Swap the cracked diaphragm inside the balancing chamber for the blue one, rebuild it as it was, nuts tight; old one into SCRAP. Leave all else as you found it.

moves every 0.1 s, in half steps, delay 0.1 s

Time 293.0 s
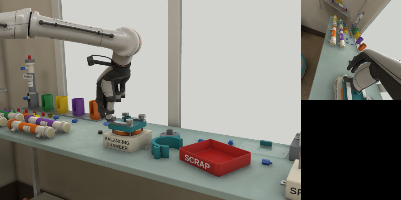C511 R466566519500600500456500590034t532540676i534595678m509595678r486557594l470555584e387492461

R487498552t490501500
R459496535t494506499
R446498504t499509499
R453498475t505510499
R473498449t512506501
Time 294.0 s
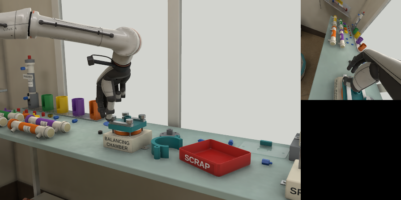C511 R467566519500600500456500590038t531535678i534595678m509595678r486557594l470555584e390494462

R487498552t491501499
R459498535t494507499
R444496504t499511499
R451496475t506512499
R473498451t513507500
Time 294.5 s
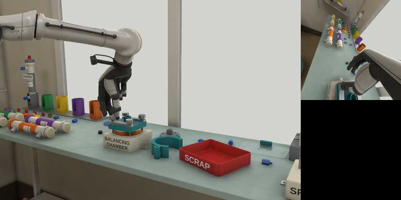C511 R464566527500600500455500589040t509534676i534595678m509595678r486557594l470555584e387492463

R506498446t515498502
R539502461t509491502
R547502479t502489502
R528502493t495490502
Rt492494501
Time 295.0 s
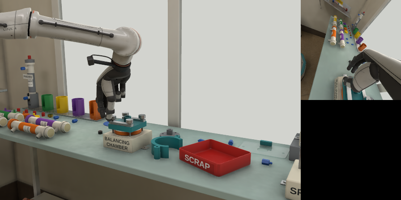C511 R467566518500600500456500590036t529538676i534595678m509595678r486557594l470555584e388492461

Rt494498500
Rt496501500
R504498508t498502500
R515498530
R511498546t500503499
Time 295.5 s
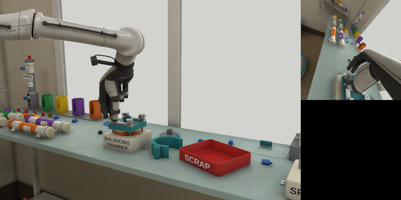C511 R468566519500600500456500590039t522534677i534595678m509595678r486557594l470555584e390494462

R485500550
R459498533t501506499
R446496502t503505500
R455496473t504502500
R479498449t504498501
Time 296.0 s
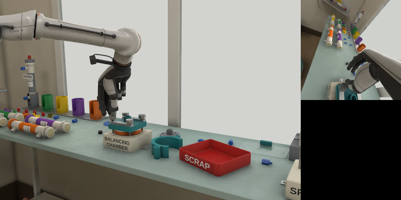C511 R461565527500600500455500589031t520543676i534595678m509595678r486557594l470555584e384491462

R511500448t503495501
R539500465t500494501
R548502493t498495501
R543500525t495497500
R519500547t494501500
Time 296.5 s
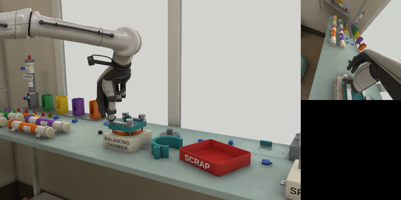C511 R468566519500600500456500590039t524534677i534595678m509595678r486557594l470555584e390494462

R485500552t497503499
R459498533t500504499
R446496502t503505499
R455496473
R479498449t506498501
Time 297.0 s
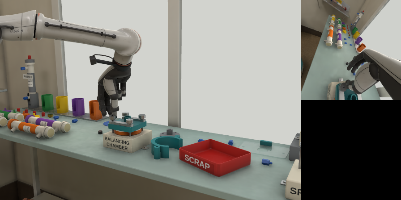C511 R463566527500600500455500589033t516541675i534595678m509595678r486557594l470555584e386492463

R511500448t504495502
R539500465t500493502
R547500479t498495501
R534496483t495497500
R512496488t497500500
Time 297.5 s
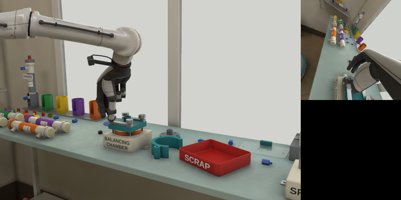C511 R467565517500600500456500590037t523536677i534595678m509595678r486557594l470555584e388493460

R502496492t499501500
hold
hold
hold
Rt500507499i500494500m500495500
hold
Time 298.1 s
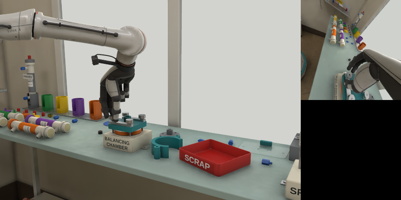C511 R468565516500600500456500590034t522539677i534594678m509594678r486557594l470555584e389493460

Ri500494500m500495500
Rt500503500i500494500m500495500
Rt499503500i500494500m500495500
Ri500494500m500495500
Rt500499500i500494500m500495500
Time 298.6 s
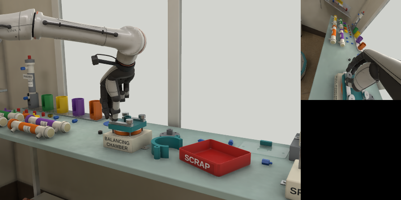C511 R468565516500600500456500590019t521545677i534584679m509586678r486557594l470555584e389493460

Rt501502499i499498499m500499499
Rt501507499i499498499m500499499r500501498l500501498
Rt501511497i499497498m500498498r500500496l501500496
R498494498i499496498m500496498r500500496l501501496
R498484500t501510498i499494498m500495498r500500496l501501496
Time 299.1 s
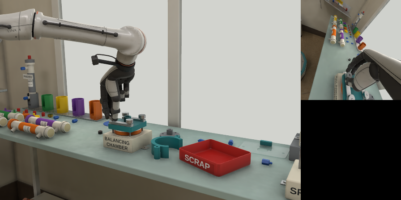C511 R468565516500600500456500590016t521547676i534584678m509585678r486557590l470556581e388493460

R498474500t501509498r500500496l501501496
R498472500r500500496
R488472514500504500500r500501496l500501497
R465472547500510500500r500501496l500500497
R442474574500514500500r499501496l500501497
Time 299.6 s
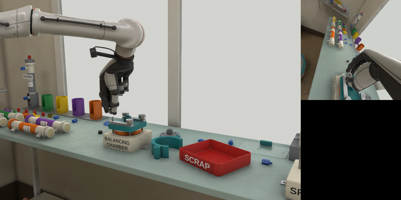C511 R465558520500600500459500591016t521546676i534583678m509585677r486558584l470557576e385491461

R433484588500516500500
R433494588500516498500r499501497l500501498
R431498588502514498500
R431498588504514500500r500502498l500501499
R433500588504516500500
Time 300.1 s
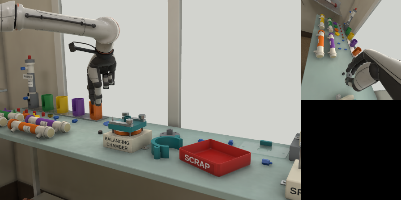C511 R447556545500600499472501596016t521546676i534583678m509585678r486559580l469559573e373487463

R438512582502516498500
R442538574502518498500t502509498r500502499
R456566559504518500500
R475590531504516500500
R490604512504516500500
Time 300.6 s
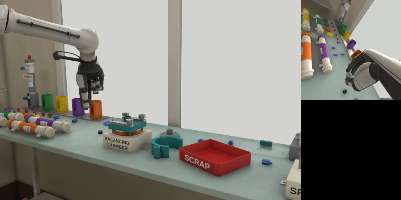C511 R435570562500600499487501599016t521546676i534583678m509585677r486561579l469559572e367486465

R496612502504516498500
R498594498502512498500
R500558496
R500524498502502498500
hold
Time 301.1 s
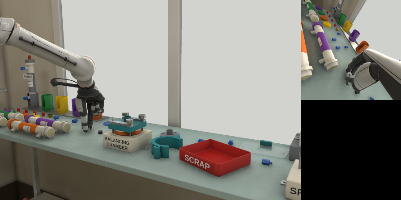C511 R435589563500600500496500600016t521546676i534583678m509585677r486561579l469559572e369487466

hold
R500498498
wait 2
Rt501508498i499496499m500496499
Rt500503500i500498500m500499500
Rt500499500i500501500m500501500
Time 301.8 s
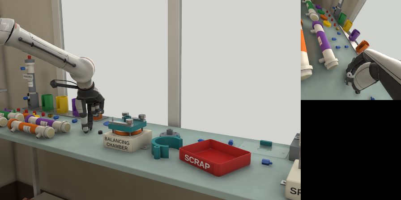C511 R435590563500600500496500600017t521546676i534583678m509585678r486561579l469559572e369487466

Rt500499500
Rt500498499i500502499m500502499
Rt500498500i500502500m500502500
Rt500495500i500506500m500505500r500499501l500499501
Rt500494500i500510500m500507500r500498506l501498505
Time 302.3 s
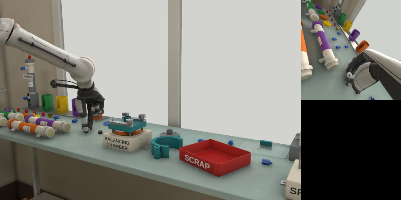C511 R435590563500600500496500600022t521543676i534586678m509588678r486561579l469559572e369487466

Rm500506500r500498505l500498504
Rr500498509l501498508
R500494498500502500500i499501500r499500506
R500462498500510500500r499500505l501499505
R498422498500522500500r500500503
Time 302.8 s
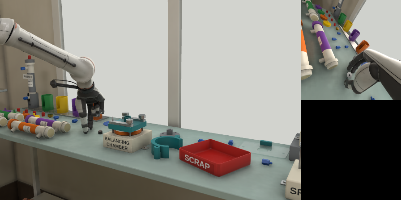C511 R435589563500600500497500600036t521538676i534595678m509595678r486558589l469556581e369487466

R498400498500534500500l501500502
R500402498500544500500r500499502
R510410492500550500500r500499502
R520420485500554500500l500500501
R537438473500556500500
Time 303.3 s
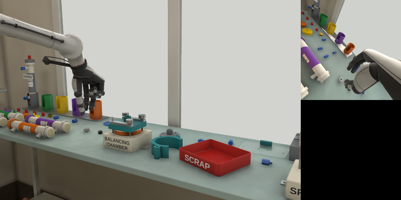C511 R436564561500600500535500594036t521538676i533595678m509595678r486557593l470556584e356483456

R551458463500554498500
R565478454498552498500
R576490446498552500500
R582498444498552500500
R582500442498550498500
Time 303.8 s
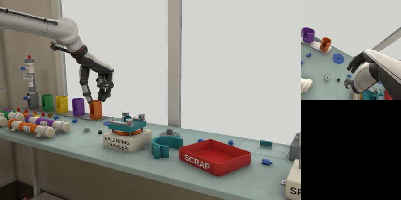C511 R452556550499600501576500565036t521537676i533595678m509595678r486557594l470556585e355483454

R580504444498548498500
R580502444498550498500
R582502442496552498500
R578502444496548500500
R549502465498530500500
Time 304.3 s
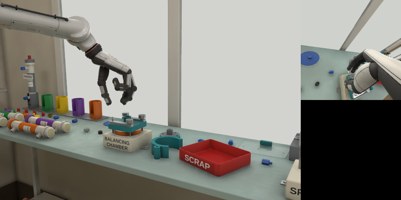C511 R474556535499600501597500523036t521537676i533595678m509595678r486557594l470556585e363484459

R518502485498512498500
hold
hold
hold
hold
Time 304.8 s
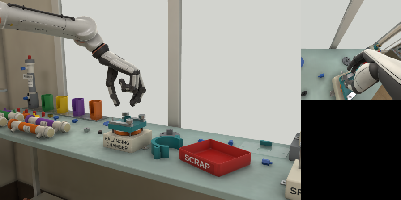C511 R479556532500600500599500514036t521537676i533595678m509595678r486557594l470556585e364485460

hold
R498502500
hold
hold
hold
R500518498
